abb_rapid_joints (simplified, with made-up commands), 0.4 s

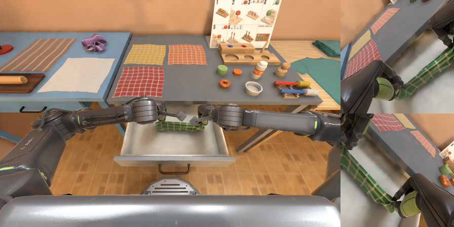R joints 68 53 -90 132 -148 74 -105, 404 -145 801, 0 0 -100, 98 19 0, 0, tips 14 32 124, 18 44 123, 6 45 63, -10 43 56, -22 42 51. L joints 59 29 -76 126 30 -95 75, 404 35 825, 0 -1 -100, -99 17 0, 0, tips 15 -48 120, 22 -50 126, 4 -46 125, -13 -47 122, -28 -49 109. Torso joints 346. Base. Head 0 54. Camera 95 -1 1304, 58 0 -81, 0 -100 0
T_ROB_R: MoveAbsJ [67.7,53.3,-90.0,131.8,-147.7,73.7,-104.9], v10, fine, tool0;
T_ROB_R: g_MoveTo 0.0;
T_ROB_R: Set_thumb [14.0,31.5,124.1];
T_ROB_R: Set_index [17.9,44.1,123.2];
T_ROB_R: Set_middle [6.2,44.6,62.5];
T_ROB_R: Set_ring [-10.4,42.5,56.1];
T_ROB_R: Set_little [-21.9,41.7,51.2];
T_ROB_L: MoveAbsJ [59.1,29.2,-76.2,126.0,30.1,-95.1,74.9], v10, fine, tool0;
T_ROB_L: g_MoveTo 0.0;
T_ROB_L: Set_thumb [15.2,-48.0,120.0];
T_ROB_L: Set_index [22.3,-50.5,125.6];
T_ROB_L: Set_middle [3.6,-46.1,125.0];
T_ROB_L: Set_ring [-12.6,-47.0,121.6];
T_ROB_L: Set_little [-27.6,-49.0,109.4];
Set_torso [345.9];
Set_base [0.0,0.0,0.0];
Set_head [-0.1,54.5];

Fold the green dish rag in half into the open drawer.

T_ROB_R: MoveAbsJ [66.6,53.5,-90.6,132.8,-149.4,74.0,-103.9], v30, fine, tool0;
T_ROB_R: Set_thumb [21.4,76.9,99.7];
T_ROB_R: Set_index [27.2,7.3,94.4];
T_ROB_R: Set_ring [-10.7,42.9,55.8];
T_ROB_R: Set_little [-21.3,40.9,51.5];
T_ROB_L: MoveAbsJ [57.9,29.3,-77.2,127.0,28.5,-95.3,75.7], v30, fine, tool0;
T_ROB_L: Set_thumb [20.9,-77.0,101.3];
T_ROB_L: Set_index [18.0,-25.4,112.0];
T_ROB_L: Set_middle [5.4,-34.9,118.1];
T_ROB_L: Set_little [-27.7,-49.0,109.4];
Set_head [0.0,54.4];
